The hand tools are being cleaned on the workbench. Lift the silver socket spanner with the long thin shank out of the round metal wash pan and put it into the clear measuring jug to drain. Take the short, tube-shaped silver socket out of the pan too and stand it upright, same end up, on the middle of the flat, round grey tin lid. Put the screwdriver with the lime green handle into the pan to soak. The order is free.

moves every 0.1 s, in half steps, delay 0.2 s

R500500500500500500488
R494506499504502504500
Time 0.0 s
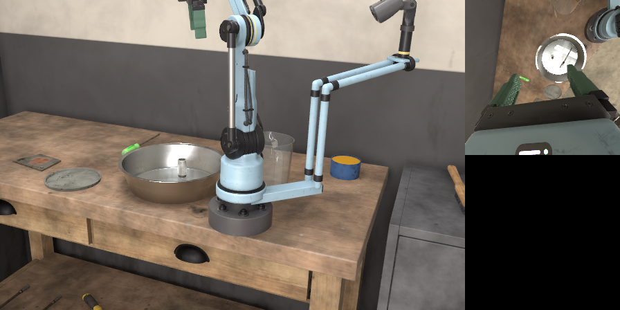C520 R476538600508599512519510402094

R486516495513504511463
R471530492522510522500
R459542488531516531460
R444558481532520541469
R433572472526524548481
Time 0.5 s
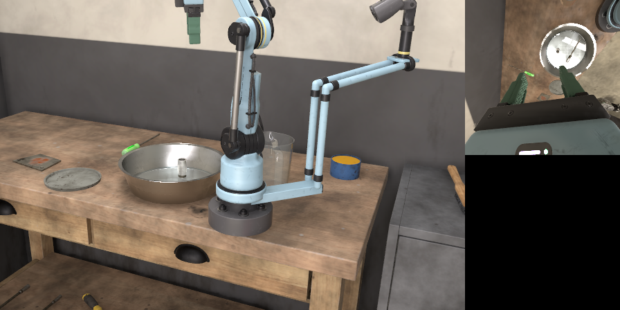C520 R473541599501598520514520403065

R431584466512528543500
R436592459495526531500
R449598462481522514500
R463608465474520498500
R473614468471516486500
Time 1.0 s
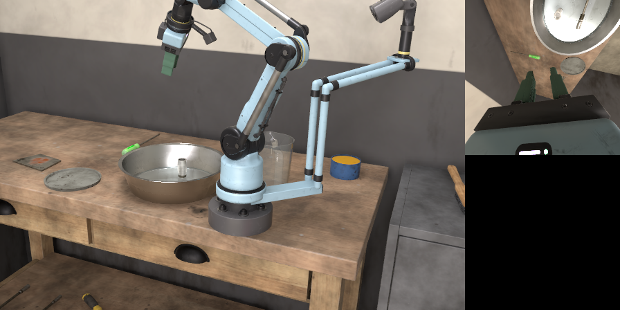C520 R455564590475589538480533408032

R479618472470514480500
R482618473472514474500
R484618475474514472500
R488612477477512470500
R492608479479510470500
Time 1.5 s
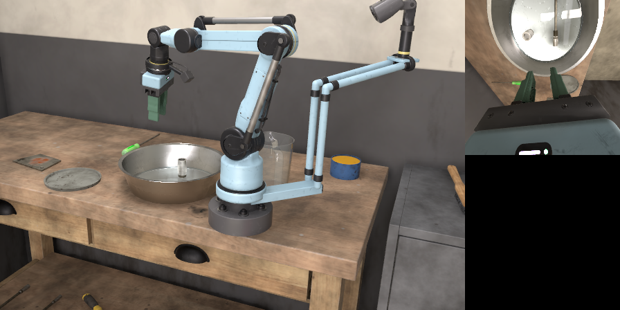C520 R449595583494598517469514406032

R492592483484510473500
R493576487486508477500
R495556490490506483500
R497540492493504487500
R500522496
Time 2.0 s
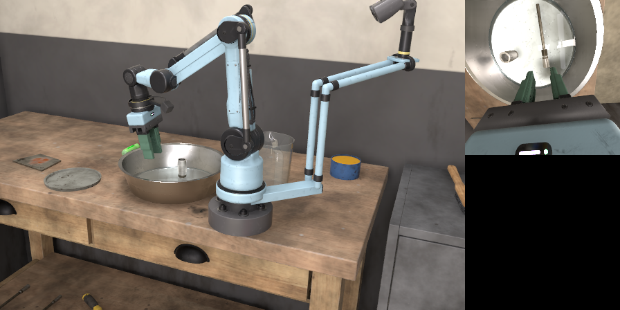C520 R446619578519598501463508407032

R500508500
R500500500500500500500
hold
R500500500
hold
R500504500
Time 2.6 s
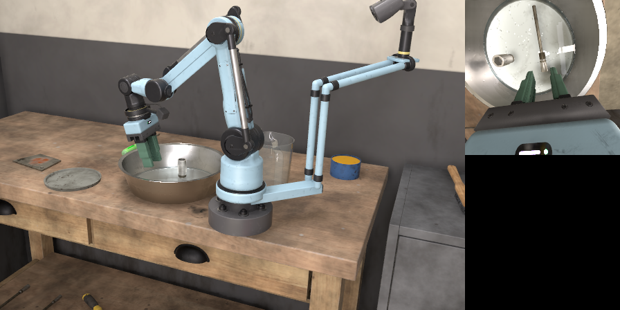C520 R446624577523597498462507408032

R502516500
R502532502
R504546502
R506550499
R506548499
R504540500
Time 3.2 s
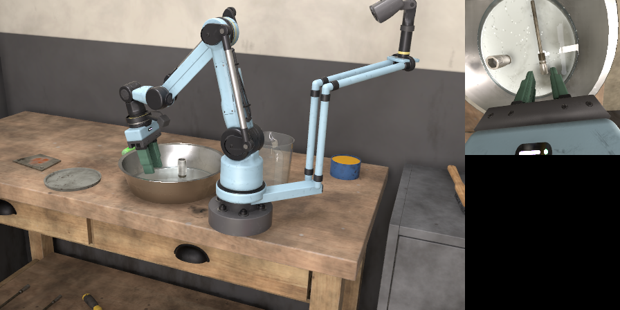C520 R447630577523597498462507408032

R504530500
R502520500
R500510500
R500504500
hold
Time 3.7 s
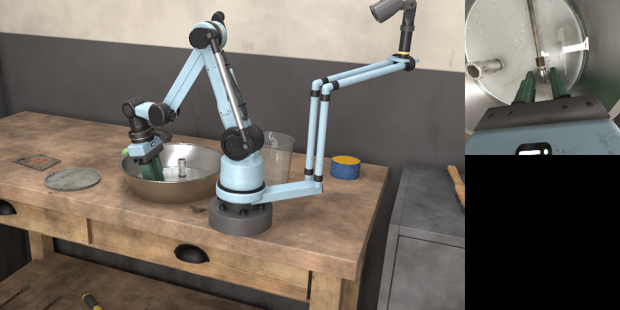C520 R448640577523597498462507408032

R500500500500502500468
hold
hold
hold
hold
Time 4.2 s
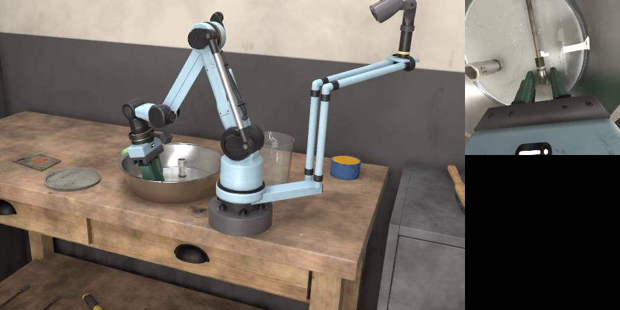C520 R448640577523597498462507408032

hold
hold
hold
R500482500
R500462500
R502444502
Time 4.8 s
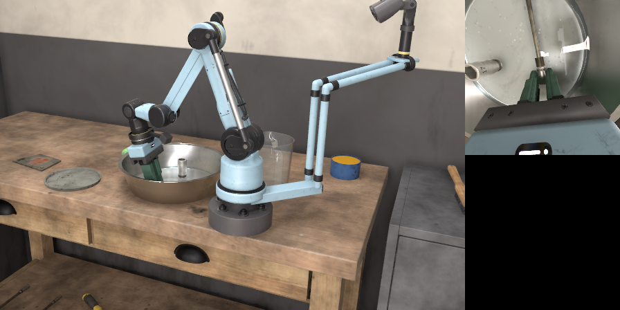C520 R448640577523597498462507408018

R504432504502502502500
R511422507509510507500
R519418510513516515500
R529414516520522520500
R534412519524528524500
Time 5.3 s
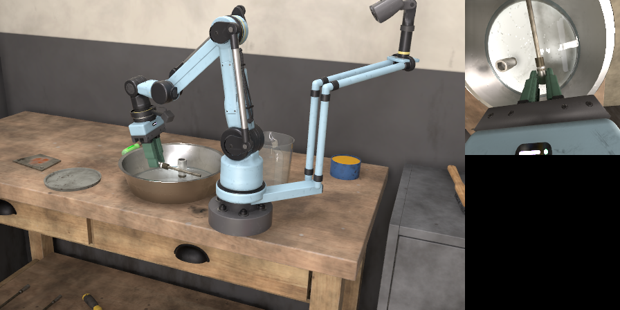C520 R449622578519598501457509410018

R540410523526532528500
R544410526529536532500
R549408530531542533500
R555408529531546533500
R565410529529550532500
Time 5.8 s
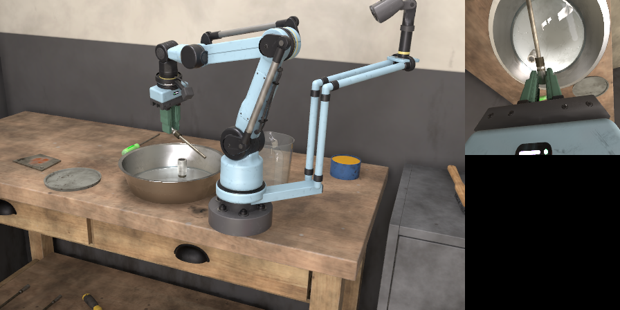C520 R459599584497598521431513429018

R571418528525554528500
R576430525520558524500
R580440521518562521500
R584454517512564517500
R588464514507566515500
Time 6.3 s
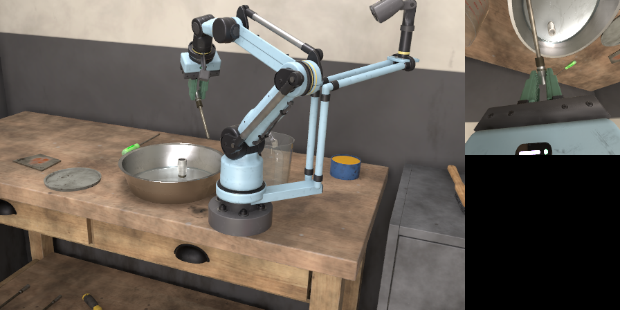C520 R478577591489588546404503473018

R589474510505566512500
R591482506505566506500
R595490504502568502500
R598496500502568498500
R602502495503568492500
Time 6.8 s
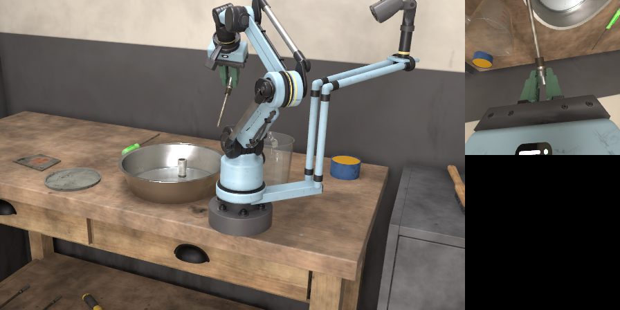C520 R501569594511584552406492532018

R602506491503568488500
R597510490505564484500
R591514486504560480500
R579514485504552480500
R563512488504542482500
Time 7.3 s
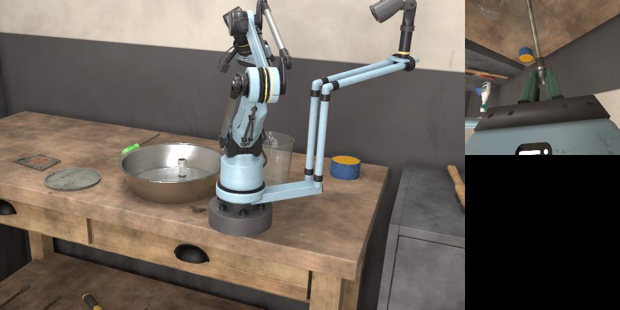C520 R527571592546580538440496580018

R545510490503530486500
R530506493503520490500
R516504497501510494500
hold
hold
